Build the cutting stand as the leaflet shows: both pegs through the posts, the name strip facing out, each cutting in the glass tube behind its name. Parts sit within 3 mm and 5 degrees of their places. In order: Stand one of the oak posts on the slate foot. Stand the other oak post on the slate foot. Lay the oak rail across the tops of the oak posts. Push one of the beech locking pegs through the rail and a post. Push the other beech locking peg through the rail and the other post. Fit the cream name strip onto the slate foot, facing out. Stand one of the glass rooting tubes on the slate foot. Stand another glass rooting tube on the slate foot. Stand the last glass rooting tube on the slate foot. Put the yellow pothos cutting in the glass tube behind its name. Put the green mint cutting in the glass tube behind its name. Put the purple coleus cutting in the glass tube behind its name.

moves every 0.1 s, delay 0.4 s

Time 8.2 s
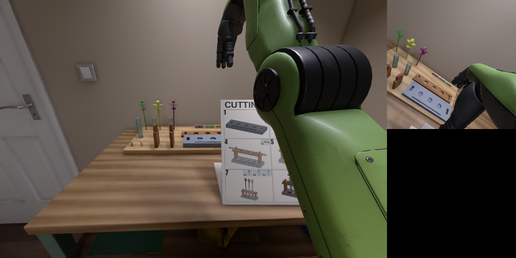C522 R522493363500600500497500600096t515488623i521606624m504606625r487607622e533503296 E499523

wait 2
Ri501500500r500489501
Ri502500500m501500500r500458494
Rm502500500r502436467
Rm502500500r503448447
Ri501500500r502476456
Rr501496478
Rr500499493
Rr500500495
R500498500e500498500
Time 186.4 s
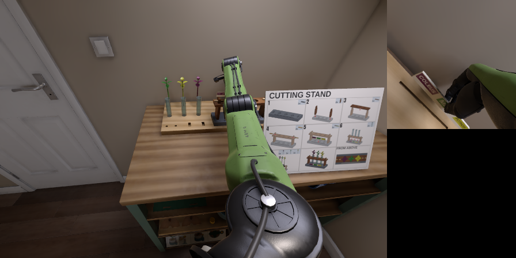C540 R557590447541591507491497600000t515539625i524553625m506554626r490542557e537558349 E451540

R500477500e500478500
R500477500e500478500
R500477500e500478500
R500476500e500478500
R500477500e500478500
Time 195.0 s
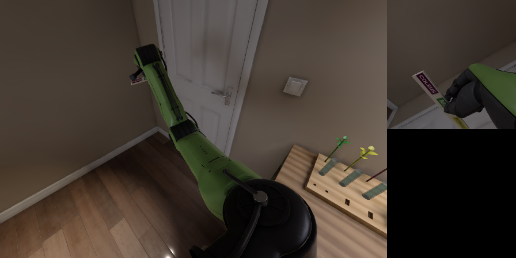C540 R446557422504581559437457564000t515539625i524554626m506554626r490543556e493579339 E451540

R502499499 B500500463
B500500458
B500500453
R500500501500500500500 B500500448
B500500442
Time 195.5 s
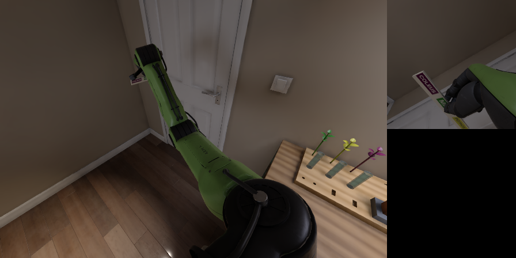C540 R446557422504581559437456564000t515539625i524554626m506554626r490543556e494579340 E451540

B500500438
R502499499 B500500434
B500500431
B500500427
B500500423
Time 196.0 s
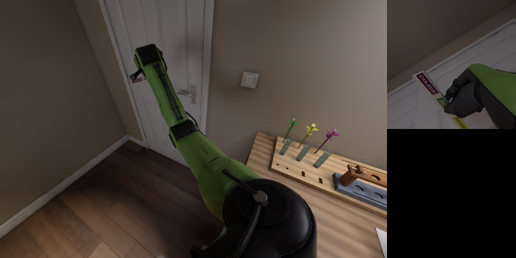C540 R446556422504581559437456564000t515539625i524554626m506554626r490543556e496579340 E451540

B500500420
B500500418
B500500416
B500500415
B500500413
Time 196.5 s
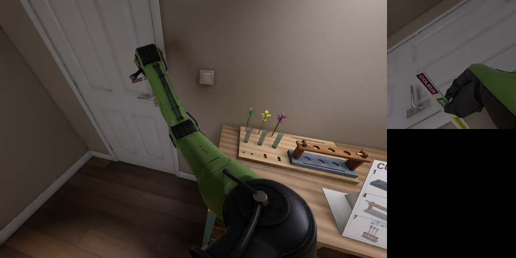C540 R446556422504581559437456564000t515539625i524554626m506554626r490543556e496579340 E451540

R501500500 B500500412
B500500412
B500500412
R500499499500500500500 B500500412
B500500412
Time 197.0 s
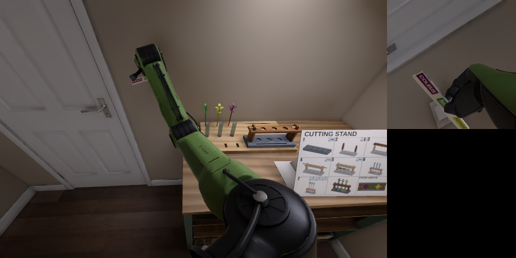C540 R446556422504581559437456564000t515539625i524554626m506554626r490543556e497579340 E451540

B500500415
B500500417
B500500419
B500500421
B500500424
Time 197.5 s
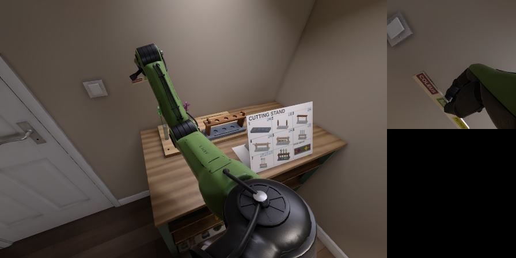C540 R446556422504581559437456564000t515539625i524554626m506554626r490543556e496579340 E451540

B500500427
B500500432
B500500436
R499500499 B500500440
B500500444
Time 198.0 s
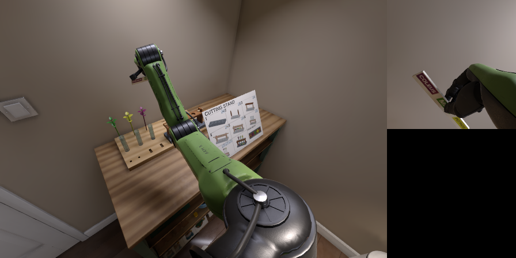C540 R446556422504581559437456564000t515539625i524554626m506554626r490543556e496579340 E451540

B500500450
B500500455
B500500460
B500500466
R499500499 B500500471
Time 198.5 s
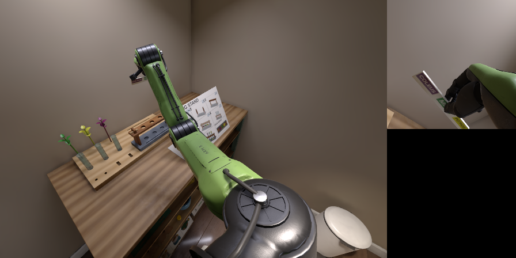C540 R446556422504581559437456564000t515539625i524554626m506554626r490543556e492579340 E451540

B500500477
B500500483
R499500499500500500500 B500500490
hold
R499499500
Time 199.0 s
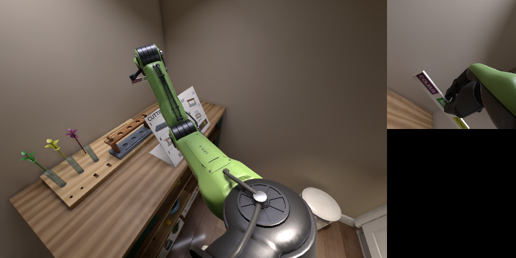C540 R446556422504581559437456564000t515539625i524554626m506554626r490543556e492579339 E451540

hold
hold
hold
R496504495501499499500
R490510490502497498500
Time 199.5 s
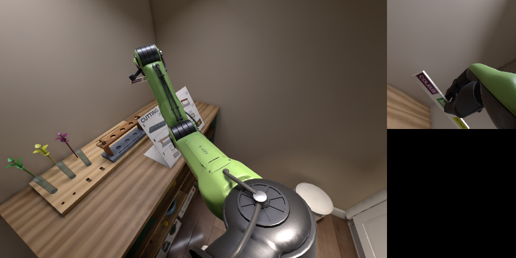C540 R446556422504581559437456564000t515539625i524554626m506554626r490543556e492579340 E451540

R483518483503495498500
R478523477503493498500
R473530471502491498500
R469535467502490499500
R468539464501490501500
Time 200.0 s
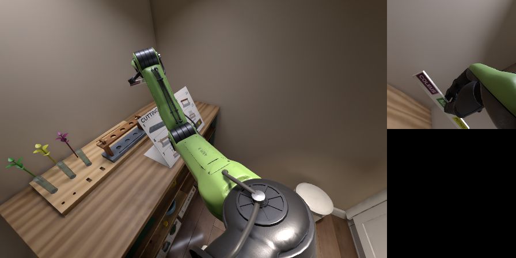C540 R442560418503579561433456560000t515539625i524554626m506554626r490543556e492584337 E451540

R468540464499491502500
R470543466498492503500
R472546468498492504500
R476550470498493505500
R481553474499495506500
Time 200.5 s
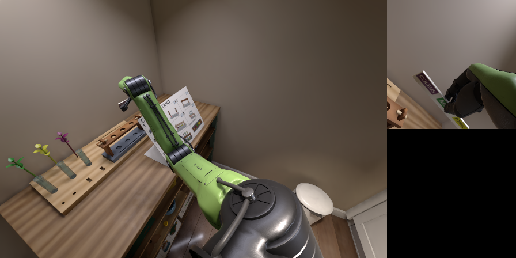C540 R424581399491578562424455546000t515539625i524554626m506554626r490543556e489601326 E451540

R489557480500496507500
R496556488502497507500
R500547502503499506500
R501534514504500505500
R501519518503501503500
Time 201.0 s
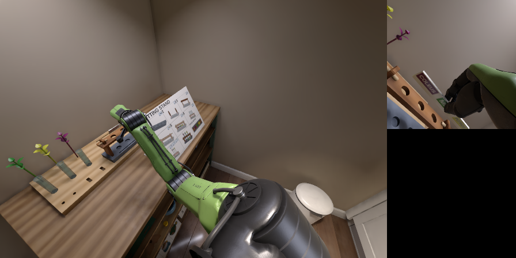C540 R415606387479577560424448540000t515539625i524554626m506554626r490543556e492618310 E451540

R501509515502501501500
R501502509
hold
hold
hold
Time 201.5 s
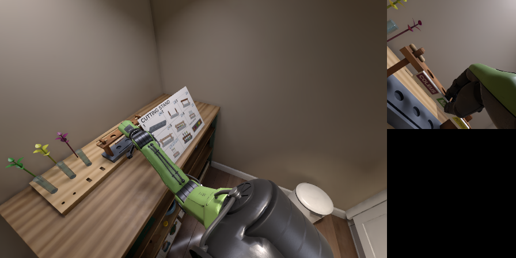C540 R415621392473572564428441537000t515539625i524554626m506554626r490543556e498622307 E451540

hold
hold
R500499501
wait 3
R500503500
R500509500e500509500
